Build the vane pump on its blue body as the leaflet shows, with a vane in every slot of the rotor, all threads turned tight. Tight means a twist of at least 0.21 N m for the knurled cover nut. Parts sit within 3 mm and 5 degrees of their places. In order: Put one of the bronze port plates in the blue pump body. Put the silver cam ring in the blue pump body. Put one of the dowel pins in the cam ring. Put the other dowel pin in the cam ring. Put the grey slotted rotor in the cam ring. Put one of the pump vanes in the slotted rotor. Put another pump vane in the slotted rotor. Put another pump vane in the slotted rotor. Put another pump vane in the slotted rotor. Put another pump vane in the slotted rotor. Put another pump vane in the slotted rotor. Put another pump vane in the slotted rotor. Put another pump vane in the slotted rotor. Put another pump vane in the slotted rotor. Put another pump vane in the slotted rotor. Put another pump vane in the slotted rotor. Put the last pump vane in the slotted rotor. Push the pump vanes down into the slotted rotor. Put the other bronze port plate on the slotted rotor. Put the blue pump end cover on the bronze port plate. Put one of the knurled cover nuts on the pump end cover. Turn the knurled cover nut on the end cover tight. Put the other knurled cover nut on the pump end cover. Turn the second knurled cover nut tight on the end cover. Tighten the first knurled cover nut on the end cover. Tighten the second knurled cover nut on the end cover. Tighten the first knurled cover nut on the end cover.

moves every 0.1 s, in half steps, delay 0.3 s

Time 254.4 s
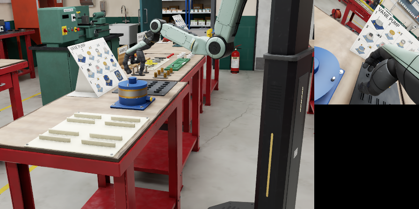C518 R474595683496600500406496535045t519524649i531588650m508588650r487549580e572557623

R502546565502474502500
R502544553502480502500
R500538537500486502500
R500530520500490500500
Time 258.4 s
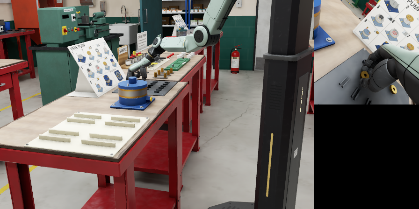C518 R474621707495600500400495503021t520535649i531575650m508576650r487548574e560547647

R505448448500482500500
R506436427500476500500
R507430410500472500500r500501498
R509428400498470500500
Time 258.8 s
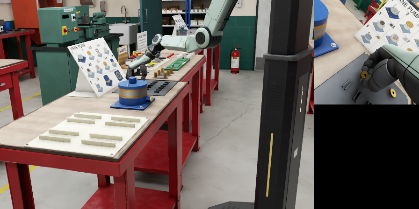C518 R474617704495600500400495500021t520535649i531575650m508576650r487549570e562548644

R508426396498468498500
R508430398498466498500r500501500
R508444406498468498500
R507462419498474498500
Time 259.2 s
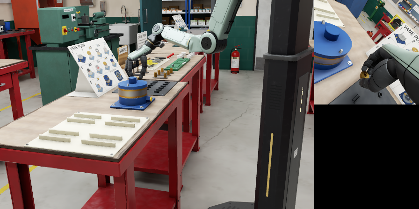C518 R476600682494600500403494477021t520535649i531575650m508576650r487550568e567553635

R505486441498480498500
R502504463498488498500
R500512482496494501500
R499514496
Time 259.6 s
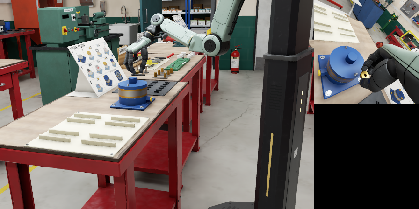C518 R478589663495600499410495457021t520535649i531575650m508576650r487551568e569555628

R500508500
hold
hold
R500504500
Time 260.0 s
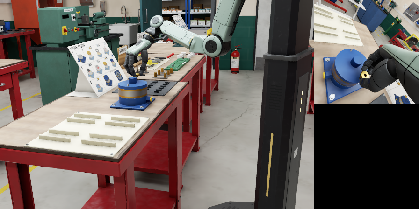C518 R478591660495600497412494453021t520535649i531575650m508576650r487551568e570555627

R498506502
R498510502502500498500
R498512500
R500508500
R500504500
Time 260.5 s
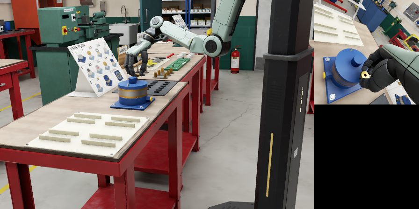C518 R478592660495600497412494453021t520535649i531575650m508576650r487551568e570555627

R500502500
hold
hold
R500502500
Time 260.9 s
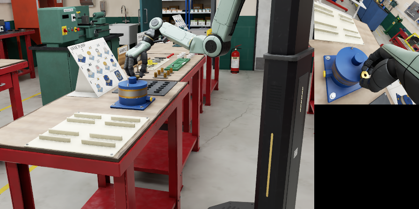C518 R478594660496600498412495453021t520535649i531575650m508576650r487551568e570555627

R500504500
R500504500
R500504500500502500500
R500504500500514500500
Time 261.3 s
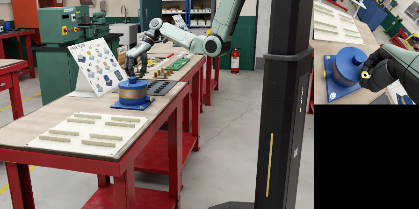C518 R478595660496600498412495453021t520535649i531575650m508576650r487551568e570555627

R500504500500528500500
R500504500500548500500
R500504500500566500500
R502504500500570500500
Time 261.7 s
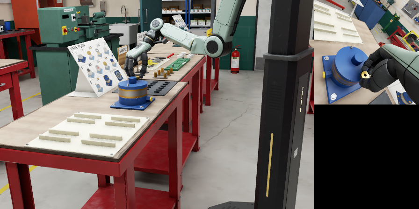C518 R478595660496600498410495457021t520535649i531575650m508575649r487551568e571556626

R500504500502564502500
R500504500502560502500
R500504500500558500500
R500504500500558500500
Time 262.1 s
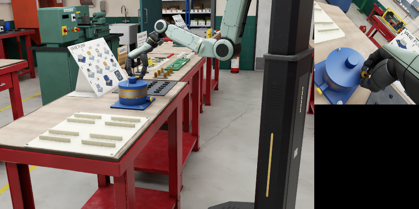C518 R478595660495600500400495505021t520535649i531575650m508575649r487551568e579558617

R500504500502558500500
R500504500502558500500
R500504500500558500500
R500504500500560500500
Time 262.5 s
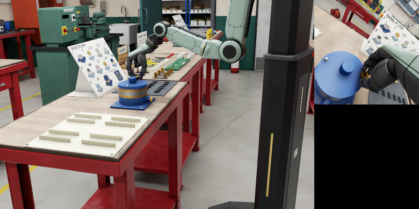C518 R478595660495600502410495543021t520535649i531575650m508575649r487551568e584559612

R502502500502554500500
R502502502502538500500
R500504502500522498500
Rm500492497
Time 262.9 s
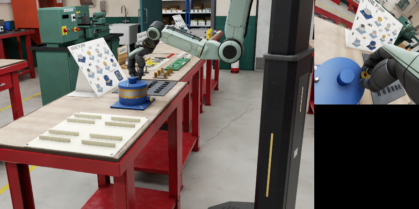C518 R478595660496600504441495580021t520535649i531575650m508575649r487551568e582559611

R502502502
hold
hold
Rt501511497i499494498m500495498
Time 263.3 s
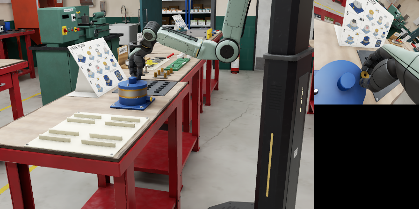C518 R478595660497600504453495588021t520535649i531575650m508575649r487551568e579559612

Rt500501500i500499500m500499500
Rt500499500i500501500m500501500
hold
Rt500499500i500501500m500501500
R500502500i500501500m500501500
Rt500496500i500504500m500505500
Rt500493500i499509500m500508500r500498505
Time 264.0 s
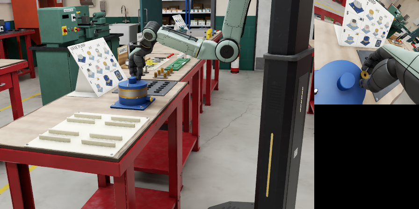C518 R478595660498600504453495588025t520533649i531577650m508577650r487551568e579559612

Rr500497508
Ri500504500r500497508
Rr500499506
Rr500500504
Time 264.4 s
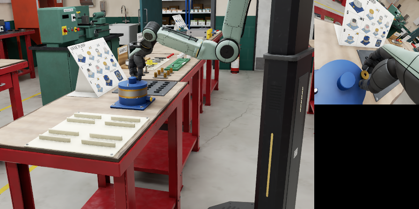C518 R478595660498600504453495588033t520530649i531582650m509582650r487551569e579559612

R500500500500496502500
R500498500502488502500r500500502
R502496502502478500500t500501500
R502494502502466502500
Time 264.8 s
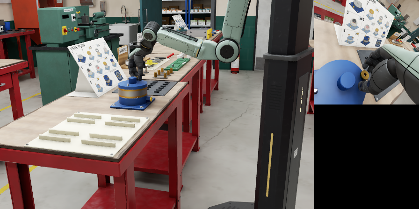C518 R478595660498600504453495588040t520526649i531586650m509585650r487548577e579559612

R503494503502458502500
R503494503502456502500
R500492502501458504500
R500494502501460504500
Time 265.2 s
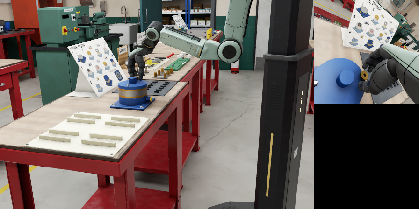C518 R478595660497600505442494581040t520526649i531586650m509585650r487548580e583559611

R503494503502460502500
R503494503500462502500
R500496502500466502500
R500498502500474502500
